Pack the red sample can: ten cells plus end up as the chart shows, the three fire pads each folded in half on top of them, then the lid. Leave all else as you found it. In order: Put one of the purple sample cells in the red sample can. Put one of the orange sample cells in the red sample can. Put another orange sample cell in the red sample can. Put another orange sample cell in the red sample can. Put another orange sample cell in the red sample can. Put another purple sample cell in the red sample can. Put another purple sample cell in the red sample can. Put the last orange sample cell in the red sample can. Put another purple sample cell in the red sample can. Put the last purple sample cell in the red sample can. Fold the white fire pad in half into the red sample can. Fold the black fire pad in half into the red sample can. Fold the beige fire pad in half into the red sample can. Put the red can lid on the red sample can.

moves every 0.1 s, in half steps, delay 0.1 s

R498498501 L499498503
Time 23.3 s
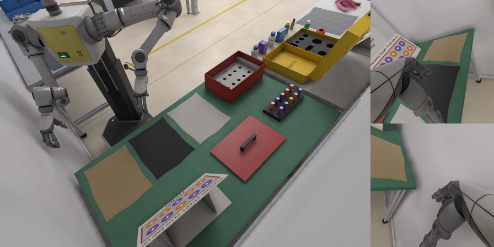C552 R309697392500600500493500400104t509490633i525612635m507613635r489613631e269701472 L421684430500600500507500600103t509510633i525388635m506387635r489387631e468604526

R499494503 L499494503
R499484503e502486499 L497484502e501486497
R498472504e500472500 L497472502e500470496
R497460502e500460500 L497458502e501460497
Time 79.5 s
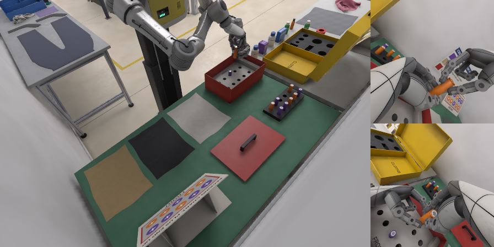C552 R554659498500600501592500461013t516535634i526562636m507565635r490544562e482619432 L555670499437500422422500563016t516467634i526433635m507434635r489454560e520655627

Rt501515495 Lt500501500i500499500m500499500
Rt501515495r500501499 Li500499500m500499500
Rt501515495m499493497r500502499 Lt500503500i500497500m500497500
Rt501515496 Lt499505500i500494500m500494500r500501503
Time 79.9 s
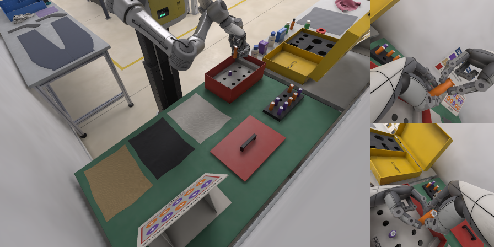C552 R554659498500600501592500461012t516535634i526562636m507565635r489545561e482619432 L555670499437500422422500563020t515468634i526432635m507432635r489454560e520655627

Rt501515496 Lr500501506
Rt501515495i498490496 Lm500496500r500501507
Rt501516495 Lr500501506
Rt501516495 Lr500501505
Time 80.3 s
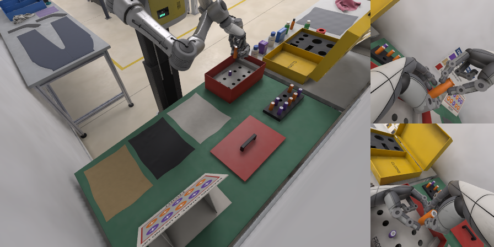C552 R554659498500600501592500461012t516535634i526562636m506565635r489547560e482619432 L555670499437500422422500563030t515473634i526426635m507426635r489455567e520655627

Rt501517495 Lr500501504
Rt501517495
Rt501517495
Rt501517495
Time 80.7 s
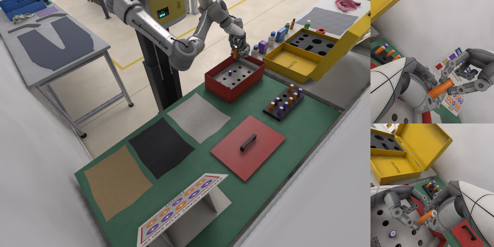C552 R554659498500600501592500461012t516535634i527562636m506565635r489547560e482619432 L555670499437500422422500563030t515473634i526426635m507426635r489456571e520655627

Rt501517495
Rt501516495
Rt501516495 L499498503
Rt501516495 L501498506
Rt501517495 L505498509
Rt501517495 L507498512
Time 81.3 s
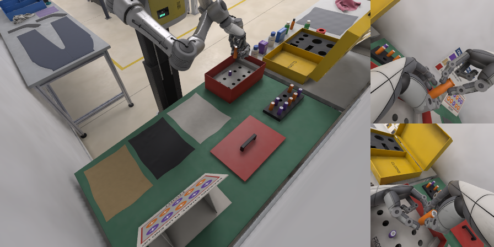C552 R554659498500600501592500461012t516535634i527562636m506565635r489547560e482619432 L555670500437500422422500563030t515473634i526426635m507426635r489456571e520654627

Rt501516495 L508498514
Rt501516495 L508498514
Rt501516495 L508498514
Rt501517495 L508498514
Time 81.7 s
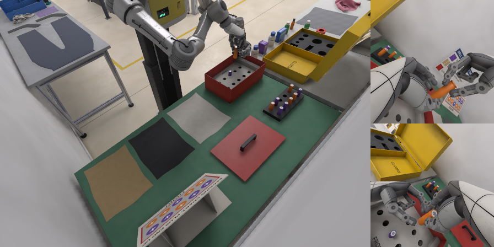C552 R554659498500600501592500461012t516535634i527562636m506565635r489547560e482619432 L558670502437500422422500563030t515473634i526426635m507426635r489456571e520654627

Rt501517495 L509500516
Rt501516495 L510498517
Rt501516494 L513498518
R496500500t501516494 L517498518
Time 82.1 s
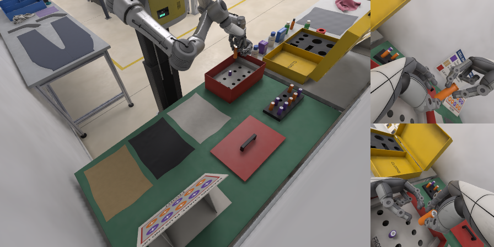C552 R554659498500600501592500461012t516535634i527562636m506565635r489547560e482619432 L560670506437500422422500563031t515473634i526426635m507426635r489456571e519654628

R492506502t501516495 L524498518502500499500
R488514502t500516495 L530498520503500498500
R481526504t500516495 L537496513504500495500
R476534507t500517495 L542496506508502493500
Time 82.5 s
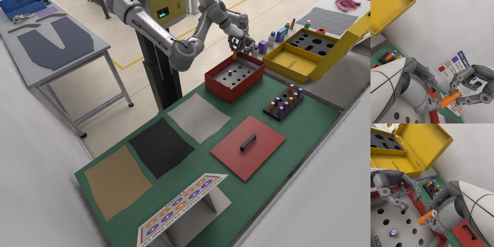C552 R552662498500600501592500461012t516535634i527562636m506565635r489547560e481622432 L567670510437502422422500563031t515473634i526426635m507426635r489456571e522652629

R476538507t500517495e489516501 L545496495508502491500
R475538505t500517495 L546494488512502489500
R477538504t500516495 L546494483514500488500
R478540506t500516495 L543494482514500485500
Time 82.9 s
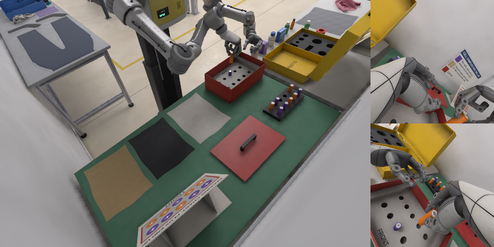C552 R548669499500600500592500461012t516535634i527562636m506565635r489547560e479625432 L576670509436510424423501564031t515473634i526426635m507426635r489456571e531650628

R480540505t500516495 L543494482518502483500
R480540505t500516495 L543494482520502482500
R481542504t500517495e489516504 L545494482519502480500
R483542503499500498500t500517495e491514505 L544494480520502479500
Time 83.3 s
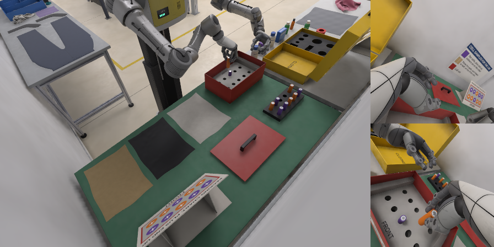C552 R544678500500600500592500461012t516535634i527562636m506565635r489547560e475630433 L586670506437527427424501565031t515473634i526426635m507426635r489456571e544643627

R486542503t500516495 L541496479522502478500e575446490
R486542503t500516494m501492496 L539496476524502477500e573444486
R489538501500500500500t500516494 L539496476524502477500e566450479
R491534500t500516495 L538498474523502475500
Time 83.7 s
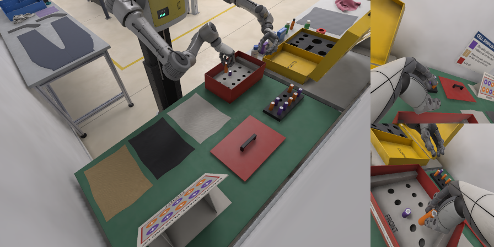C552 R542688501500600500592500461012t516535634i527562636m506565635r489547560e472634434 L596670501441547434426502567031t515473634i526426635m507426635r489456571e559633624

R494528501t500517495m499493497 L537500472525502475500
R494522501t500517495m499493497 L535500469525502475500
R496520500t500517495 L534500467525502475500
R496516500t500517495 L534502467525502475500
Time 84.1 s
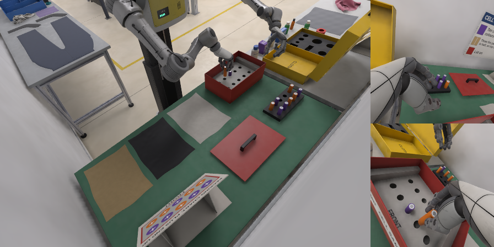C552 R541695501500600500592500461012t516535634i527561636m506565635r489547560e471637435 L605672495450567446428503570031t515473634i526426635m507426635r489456571e570626618

R497508502t500517495i497491497 L531504466525502475500
Rt500517495 L530504464525502475500
R497498499t500517495 L529504463523502475500
Rt500517495 L528506461522502478500
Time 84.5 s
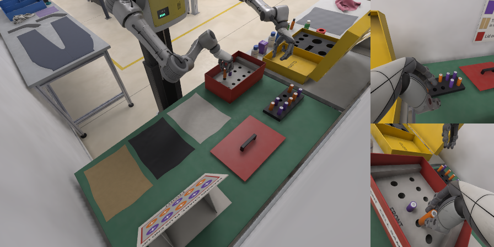C552 R541697501500600500592500461012t516535634i526562636m506565635r489547560e470638436 L614674488464586462431503572031t515473634i526426635m507426635r489456571e578627604

Rt500517495 L527508462522502478500
Rt500517494 L527508462522502478500
Rt500517494 L527508462521502476500
Rt500517494 L526510460519502480500
